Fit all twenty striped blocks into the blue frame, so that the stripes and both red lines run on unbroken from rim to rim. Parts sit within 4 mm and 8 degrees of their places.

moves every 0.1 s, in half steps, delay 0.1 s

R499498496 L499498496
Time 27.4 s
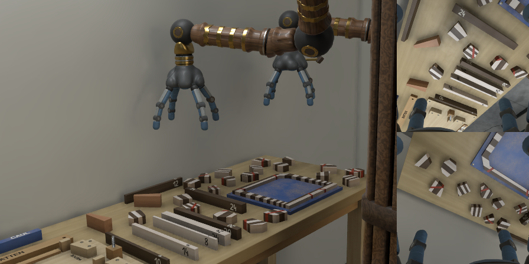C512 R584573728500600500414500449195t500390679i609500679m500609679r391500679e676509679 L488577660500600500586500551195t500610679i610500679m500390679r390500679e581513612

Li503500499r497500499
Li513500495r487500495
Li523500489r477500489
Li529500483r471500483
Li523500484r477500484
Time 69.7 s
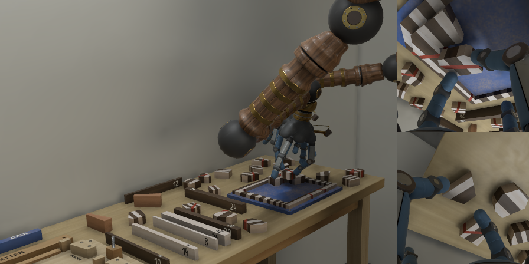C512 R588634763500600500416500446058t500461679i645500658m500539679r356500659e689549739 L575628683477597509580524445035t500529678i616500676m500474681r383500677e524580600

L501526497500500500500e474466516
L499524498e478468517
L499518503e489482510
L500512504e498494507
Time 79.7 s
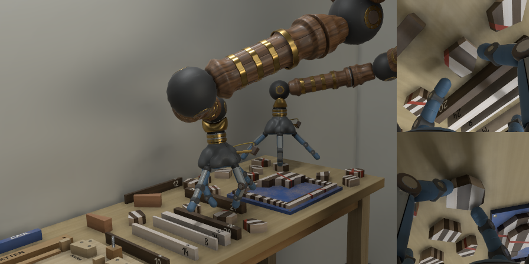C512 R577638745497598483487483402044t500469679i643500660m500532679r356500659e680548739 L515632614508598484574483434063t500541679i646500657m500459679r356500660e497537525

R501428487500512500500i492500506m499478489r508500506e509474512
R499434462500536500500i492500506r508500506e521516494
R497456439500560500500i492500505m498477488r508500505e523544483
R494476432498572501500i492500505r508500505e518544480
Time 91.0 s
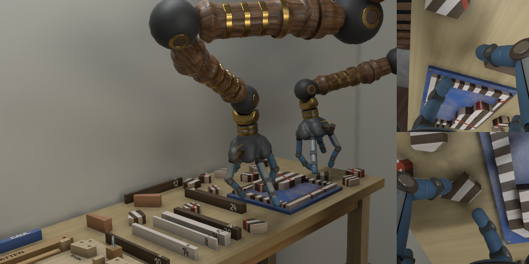C512 R608632706518598493407520532051t500465679i646500657m500535679r354500657e693543742 L537624610511599513410515459057t500538679i646500658m500462679r356500659e494500516

L484522410505462490500
L490538444502478495500
L496544478500492500500
L499526498500498500500
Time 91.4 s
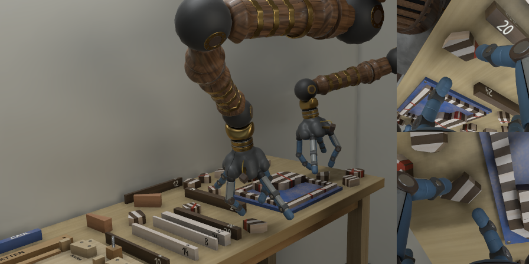C512 R608632706518598493407520532051t500465679i646500657m500535679r354500657e693543742 L533631595513597519423522440057t500538679i646500658m500462679r356500659e505503498

hold
L504498499
hold
hold
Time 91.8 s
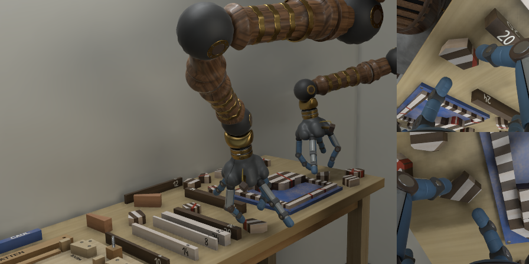C512 R608633706519598493407520532051t500465679i646500657m500535679r354500657e693543742 L533633595513597519424522439057t500538679i646500658m500462679r356500660e505504498

R506524498t500501500m500499500
R505546496499502498500t500505500m500495500
R503534497
R500508500t500505500m500495500
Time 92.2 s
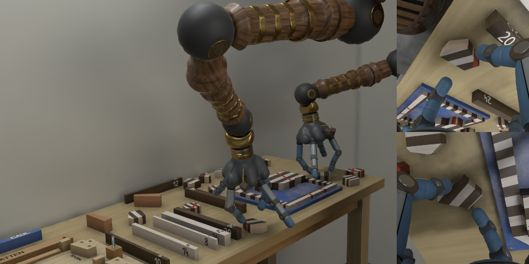C512 R609639705520598493408521533046t500467679i646500657m500533679r354500657e692546740 L533633594513597519424522439057t500538679i646500658m500462679r356500660e505504498

Rt500505500m500495500
Rt500505500m500495500
Rt500505500m500495500
Rt500505500m500495500
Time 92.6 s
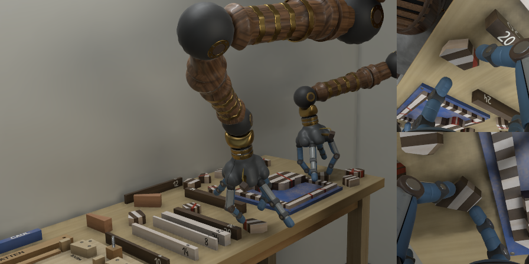C512 R608639705519598493408521533034t500473679i646500657m500527679r354500657e692546740 L533633594513597519424522440057t500538679i646500658m500462679r356500660e505504498

Rt500505500m501500500
Rt500503498i499500501m500495497r501500501
R502498499t500508495i495500505m500487493r504500504
R502490499t500512493i492500506m500479489r507500506
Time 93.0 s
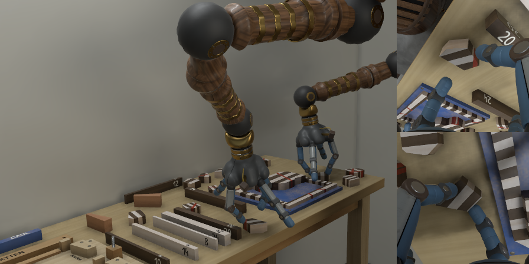C512 R608639706520598493408521533032t500476680i646500657m500527680r354500657e692546740 L533633594513597519424522440057t500538679i646500658m500462679r356500660e505504498

R501460497501496502500t500514492i492500506m500479489r508500506
R498432494501486502500i492500506m499481490r508500506e489460517
R492438484500456500500t500515492i492500506r508500506
R487460475500426500500i492500505m498482491r508500505
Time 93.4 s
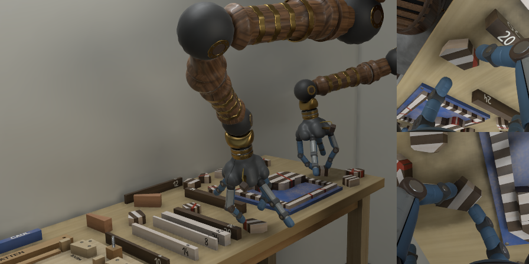C512 R608629705519598495405520524030t500475679i636500665m501524678r363500665e689539743 L533633595513597519424522440057t500538679i646500658m500462679r356500660e505504498

R485476471501412497500i492500505r508500505
R485486471501410497500i492500505r508500505e435454509
R486492473500410500500i492500505r508500505e443454506
R486494473498412501500i491500505r508500505e450458504
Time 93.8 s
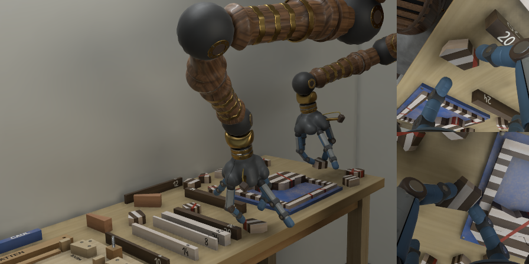C512 R604624699519598509411521460030t500475679i627500671m501524678r373500671e676529745 L533633594513597519424522440057t500538679i646500658m500462679r356500660e505504498

R488496474500412500500i492500504r509500504e456462501
R488496474500410500500i494500503m497483492r508500504e460462500
R488498474500410500500e464458501
R488500474498410501500e470458500
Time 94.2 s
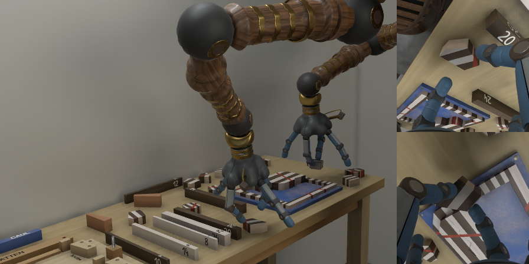C512 R600624694511598518450521416030t500475679i618500676m501524678r382500675e669522746 L533633595513597519423522440057t500538679i646500658m500462679r356500660e505504498

R488500474498412501500i498500501m498482491e474460499
R486500473500412500500e472456500
R486500473500414500500
R485504471500420500500
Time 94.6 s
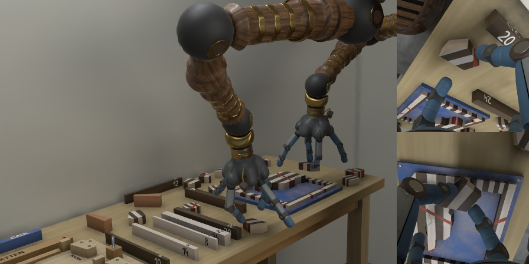C512 R596624688495598520524521405030t500475679i616500677m500524678r384500677e660510745 L533633595513597519424522440057t500538679i646500658m500462679r356500660e505504498

R487512477498440501500
R494518483498464501500
R498512494500484500500 L503498501
R501504497
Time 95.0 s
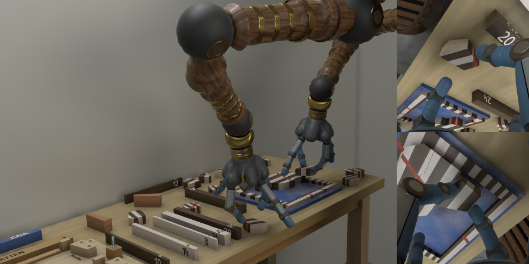C512 R593627683489598517559520422030t500475679i616500677m500524678r384500677e656508744 L533633594513597519424522440057t500538679i646500658m500462679r356500660e505504498

hold
R504498499499500503500
hold
hold
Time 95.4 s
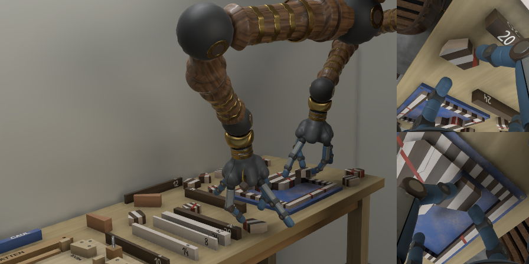C512 R593627683488598516560520422030t500475679i616500677m500524678r384500677e657509744 L533633595513597519424522440057t500538679i646500658m500462679r356500660e505504498

R502502499506502500500
R504508499513504501500
R504516499
R504522499t500516491m498483492
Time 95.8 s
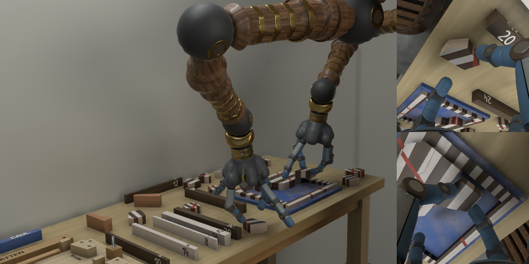C512 R593629683487597522558525423030t500475679i616500677m500524678r384500677e653511743 L533633595513597519424522440057t500538679i646500658m500462679r356500660e505504498

R504526499
R503526501
R501518504
R498510507
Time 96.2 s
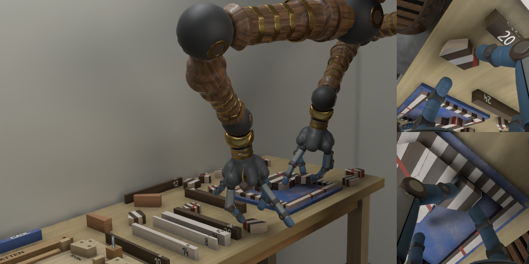C512 R593635684488597522558525423030t500475679i616500677m500525678r384500677e653515742 L533633595513597519423522440057t500538679i646500658m500462679r356500660e505504498

R500502506
hold
hold
hold
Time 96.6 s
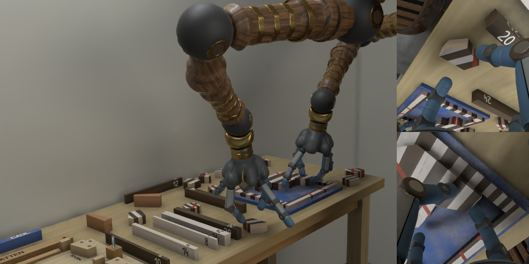C512 R592635685488597522558525423030t500475679i616500677m500525679r384500677e654515742 L533633595513597519424522440057t500538679i646500658m500462679r356500660e505504498

R502500499t500508496m499491496 L505524502t500495500m500504500r498500498
Rt500499500m500499500 L506544504
Rm500501500 L505532502t500495500m500505500
Rt500498500m500502500 L499508498499498503500t500495500m500505500
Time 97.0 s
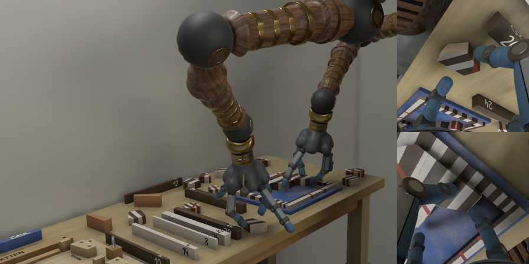C512 R592635684488597522558525423032t500474679i616500677m500525679r384500677e653515742 L534639595514597519424522440050t500534679i646500658m500465679r357500660e505510499

Rt500498500m500503500 Lt500495500m500505500
R503496501t500497500m500503500 Lt500495500m500505500
R503494501t500492500i512500493m500508500r488500494 Lt500495500m500505500
R502490499t500487500i519500489m500513500r483500491 Lt500495500m500505500
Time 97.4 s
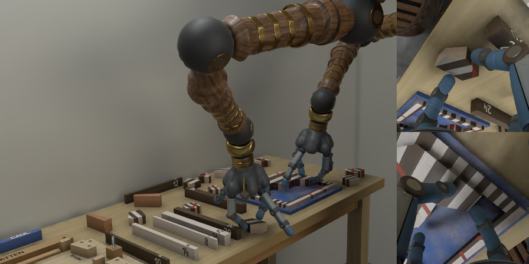C512 R592635685487597522558525423037t500472679i616500677m500529679r384500677e654515743 L533639595512597519424521439038t500528679i646500658m500470679r357500660e505511499

R504476499t500486500i520500488m500514500r480500488 Lt500495500m500505500
R501460504500504500500i519500488r484500489e499468503 Lt500495500m500499500
R487452528498518501500i512500491r486500490 Lt500495497i499500501m500508496r498500498
R470452556496538500500i509500493r490500492 Lt500495496i496500503m500509495r501500500
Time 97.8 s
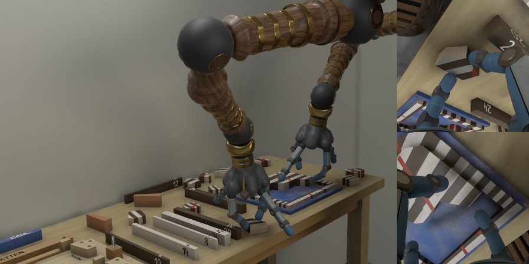C512 R592629686488597522556525421066t500457679i639500663m500542679r362500664e655509744 L533639595512597519424521439033t500524680i646500658m500472679r357500660e505511499

R459468579494560500500 Lt500493496i494500505m500512495r503500502
R452486590492576501500 Li494500505m500513495r503500502
R454494589491584503500e516524503 Lt500492497i492500506m500514494r501500501
R458496582491584505500r499500499e511526500 Lt500492496i492500506m500515493r499500500
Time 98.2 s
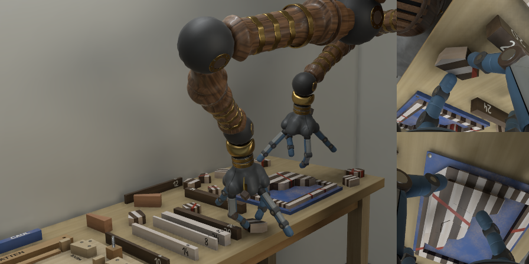C512 R582623703499598520511520403068t500456679i646500658m500543679r355500658e660511745 L533639595512597519424521439030t500523678i640500663m500473679r365500667e505510499

R461496574494582507500e508530499 Lt500491496i492500506m499516493r499500499
R464496571495584508500e506532498 Lt500490495i492500505m499518491r501500501
R466496570497584510500e503532497 L504496499i493500504m499519491r504500503
R464496571497582510500e500530496 L502488499t500489495i495500503m500520490r506500504
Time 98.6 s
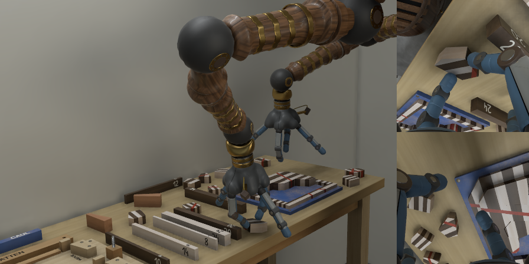C512 R573622720505599513448513416068t500456679i646500658m500543679r354500657e662517745 L533639595513597519424522439029t500522678i630500670m500473679r365500667e505510499

R464496571497582510500e493524494 L503462503t500489494i493500504m500521489r504500503
R465496573500582511500 L510436509t500488494i493500504m499523488r503500502
R464496575502582512500 L529432538500496500500i493500503m498524487r503500502
R461496578504582511500e477520489 L548444572500490500500i495500502r502500501
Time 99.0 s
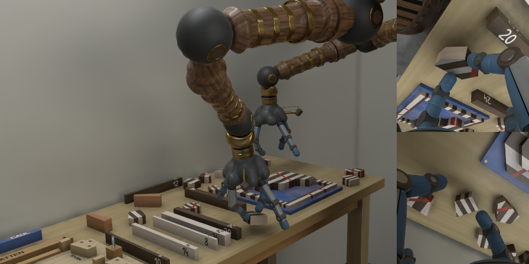C512 R566622734505600508410508457068t500456679i646500658m500543679r354500657e661521744 L534631596512598519424521439029t500521678i623500674m501473680r369500670e505504499

R457496584505578509500e463510486 L562468592500486500500i495500502r502500501
R455496585507572508500e460510483 L565490600500484500500r502500501
R464496569507554506500e464510483 L566500604502482499500r504500502
R476496550504532505500e470504488 L570500602502480499500
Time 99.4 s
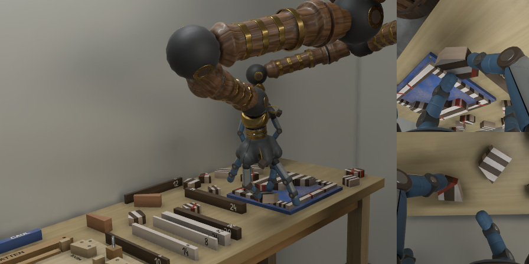C512 R555621754504600508402502522068t500456679i646500658m500543679r354500657e653525740 L547624618510598519432521430029t500521678i617500676m500473680r373500672e496524518

R491496527503514503500 L569498600500480500500i499500501r504500502
L569496600501480502500r504500502
L569498600503478501500
L567500601502478499500m499524486r504500502
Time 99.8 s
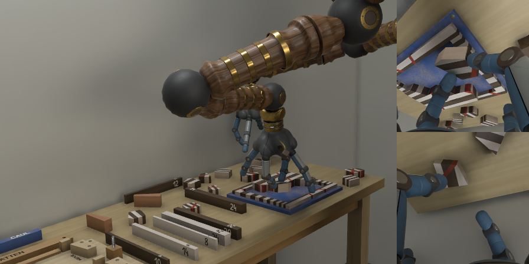C512 R553621759504600509405500532068t500456679i646500658m500543679r354500657e651525740 L561623640507598521444521420029t500521678i616500677m500473680r378500674e495546547

L567500601500480500500
L567498601501484502500e532560638
L563500596503486501500t500489495r502500501e538548625
L558506587503488501500e540540607
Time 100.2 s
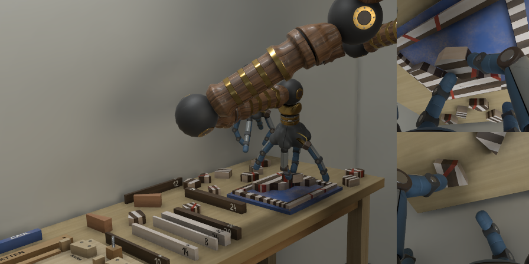C512 R552621759503600509405500532068t500456679i646500658m500543679r354500657e651525740 L576624663504598521456520413029t500522678i616500677m501473680r381500676e502560577

L542514561503492501500e533530571
L523520534e519518535
L509516514e508508510
L503504501502500499500e502502499
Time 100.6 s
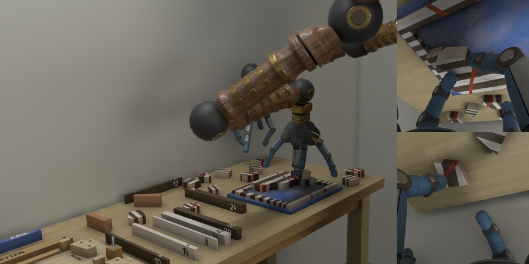C512 R553621759503600509405500532068t500456679i646500658m500543679r354500657e651525740 L583627675502598521461520410029t500522678i616500677m501473679r382500676e507565588

Le499498496
L501498497502500499500m498525486r501500500
hold
L499502496511500500500
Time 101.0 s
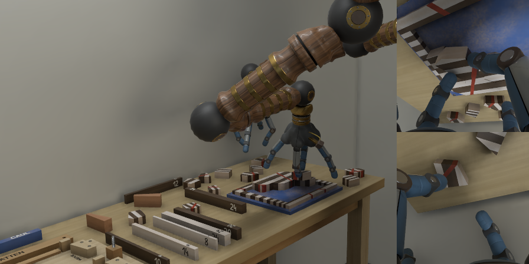C512 R553621759503600509405500532068t500456679i646500658m500543679r354500657e651525740 L583627675503597522461522411029t500522678i616500677m500473679r383500677e507565587

L498508494517500500500r502500500
L497514492513500500500
L499522496
L502528499
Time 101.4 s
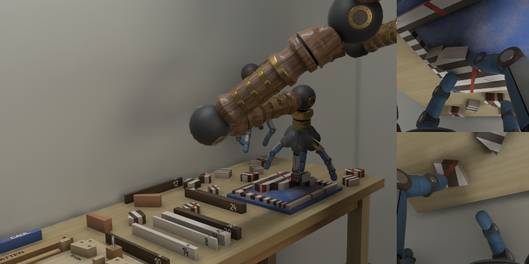C512 R553621759503600509405500532068t500456679i646500658m500543679r354500657e651525740 L583629674503595530461529413029t500522679i616500677m500473679r385500677e507567581

L503526501
L501518502
L499510503
hold
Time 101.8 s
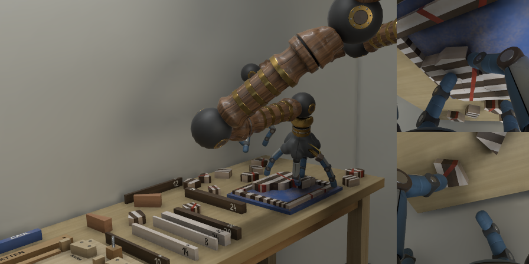C512 R553621759503600509405500532068t500456679i646500658m500543679r354500657e651525740 L583635675503595530461529413029t500522679i616500677m500473679r385500677e508568580

hold
hold
Lt500495497m499513493
Lt500501500m500499500
hold
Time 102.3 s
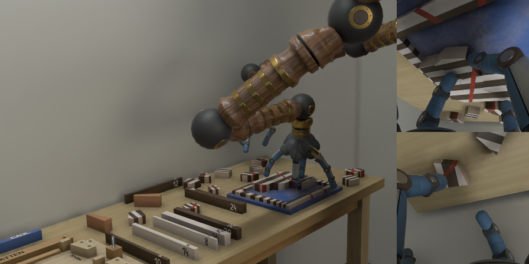C512 R553621759503600509405500532068t500456679i646500658m500543679r354500657e651525740 L583636675503595530461529413030t500523679i616500677m500473679r385500677e508568580

Lt500501500m500498500
Lt500502500m500498500
Lt500504500i502500499m500497500r498500499
L502496499t500510500i516500491m500492500r484500492
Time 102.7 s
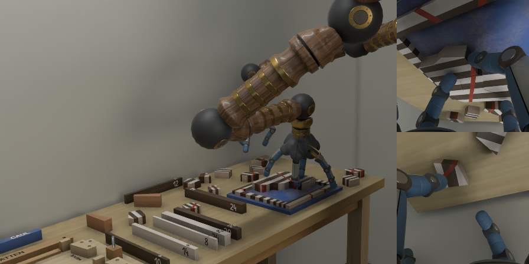C512 R553621759503600509405500532068t500456679i646500658m500543679r354500657e651525740 L583635675503595530461529413034t500525679i616500677m500471679r385500677e508568580

L502490499t500514500i522500487m500488499r479500489
L502474499t500517500i523500485m500485499r483500490
L495460498500498500500i515500489m500489500r484500488
L471452496500494500500i509500492r488500491
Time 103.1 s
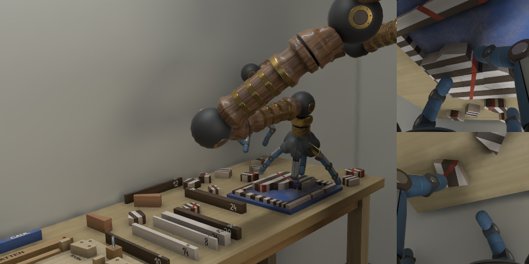C512 R553621759503600509405500532068t500456679i646500658m500543679r354500657e651525740 L582632675503595531461529413062t500541679i638500664m500459678r366500667e507567580

L441450496498490501500i506500495r491500493
L411468495496486500500r495500496e468464461
R496498495 L389486494496480500500e472466446
R476500477 L382494492494474500500e478474446
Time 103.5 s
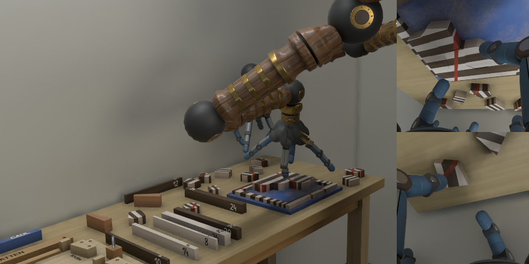C512 R553621759503600509405500532068t500456679i646500658m500543679r354500657e651525740 L567623674500596529469527409070t500545679i646500658m500455679r355500658e501560571

R453500453 L381496491493472498500e485478452
R433502433 L380496493493470498500
R420504423 L382496492493468498500
R416506418e409510444 L384496492493466498500
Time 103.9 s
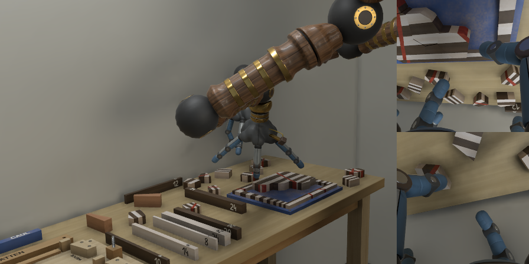C512 R543622750503600509405500532068t500456679i646500658m500543679r354500657e642526735 L543623673497597524488523404070t500545679i646500658m500455679r354500658e499557563

R417510420e409504438 L383496494493464498500
R426522427 L383496494493464498500
R440536437 L385494494492466496500e490482497
R467544463 L385494494494468496500e490482502
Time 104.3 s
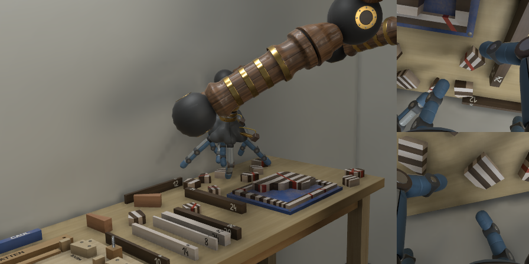C512 R524625733504600509405501532068t500456679i646500658m500543679r354500657e623528723 L516622671494598517515518403070t500545679i646500658m500455679r354500658e497554558

R491542488 L383494496495468498500e491484505
R504526500 L385496495495470498500e492484512
R505506502 L385494495495472498500e491482516
L389494494497476499500e490482519
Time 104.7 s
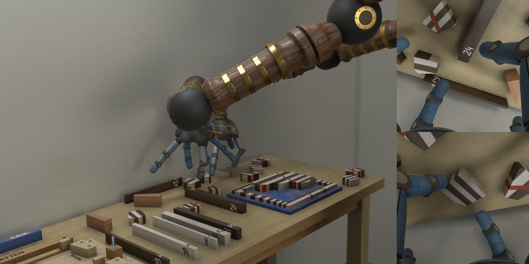C512 R519634728504600509405501532068t500456679i646500658m500543679r354500657e617533716 L489622670495599511539512409070t500545679i646500658m500455679r354500658e495550558

L397496493497480499500
L421496493497486499500
L447496496500492500500
L474496499
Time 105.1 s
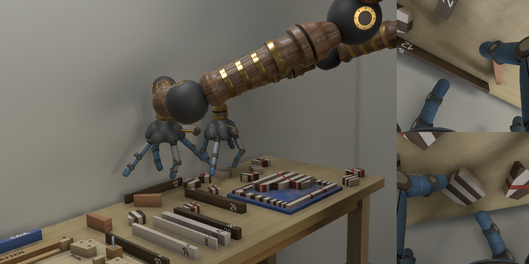C512 R519634728503600509405500532068t500456679i646500658m500543679r354500657e618533716 L465621668497600507553508416070t500545679i646500658m500455679r354500658e493546562

hold
hold
hold
R504522499t500503500m500497500
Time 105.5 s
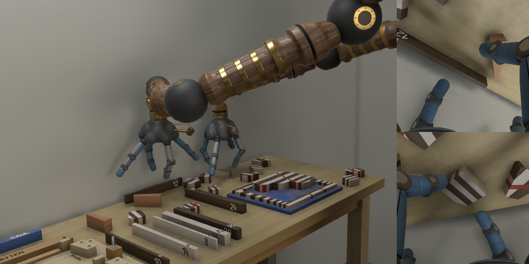C512 R519634729503600509405500532068t500456679i646500658m500543679r354500657e618533716 L463621668496600508554509416070t500545679i646500658m500455679r354500658e493546562

R503542497t500505500m500495500
R505532496m500495500
Rt500505500m500495500
Rt500505500m500495500
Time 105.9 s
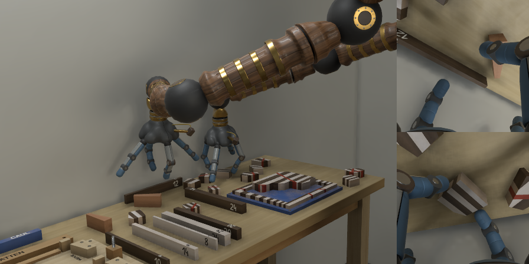C512 R519640728504600509405500532060t500461679i646500658m500540679r354500657e617536714 L463621668496600508554509416070t500545679i646500658m500455679r354500658e493546562

Rt500505500m500495500
Rt500505500m500495500
R502498499t500503499m500495498r501500501
Rt500508496i497500503m500487494r506500505
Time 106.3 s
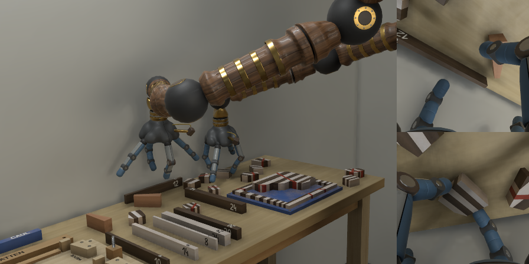C512 R519640728503600509405500532052t500465680i646500658m500536680r354500657e617536714 L463621668496600508554509416070t500545679i646500658m500455679r354500658e493546562

R504494499t500513493i493500506m500480490r507500506
R506462498t500514493i491500507m500479490r508500506
R511432494501498502500t500514494i490500508r508500506e512466526
R534428481501492502500i493500505r508500506e534462545
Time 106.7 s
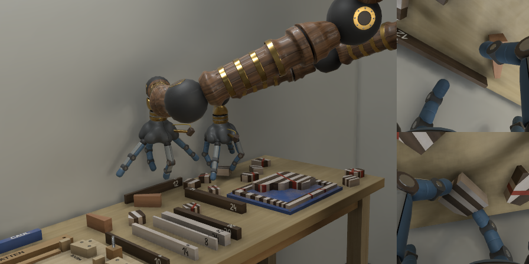C512 R520633728503599510405499531049t500466678i634500668m500535678r363500664e619532718 L463621669496600508554509416070t500545679i646500658m500455679r354500658e493546562

R557440464500484500500i496500503r508500505e549468552
R576458453499476498500r508500505
R590480443499468498500r508500505
R602496437497462499500r508500505e570498545
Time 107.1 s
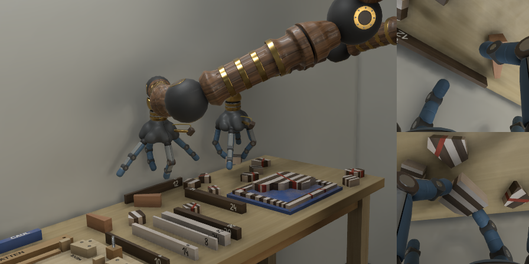C512 R535623718500599511401499514049t500466678i629500671m500534678r372500671e635527731 L463621668496600508554509416070t500545679i646500658m500455679r354500658e493546562

R607500433497456497500r509500505e570496540
R607500431499452496500i499500500r508500504e566496533
R607500431499452498500e562494528
R608500430499452498500r505500502e558490525
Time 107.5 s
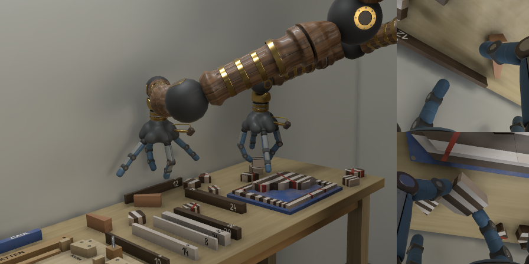C512 R555623705497599511401499483049t500466678i628500671m500534678r381500675e647526738 L463621668496600508554509416070t500545679i646500658m500455679r354500658e493546562

R608500430499450496500i496500502e553490521
R607502431499452496500i493500504e547488519
R607502431499456498500e544490516
R605502431499460498500i495500503e541496513
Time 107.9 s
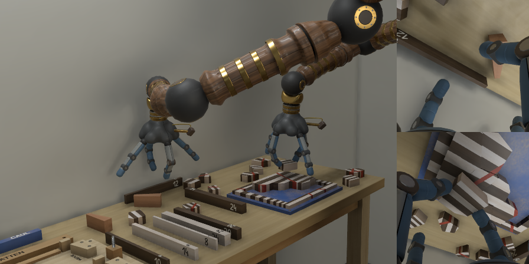C512 R581624688493599510416500445049t500466678i623500674m500534678r384500677e662522744 L463621668496600508554509416070t500545679i646500658m500455679r354500658e493546562

R602504435499466496500e533498509
R584512445499476496500e524504506
R553526465497486499500e513514500
R528528483497494499500
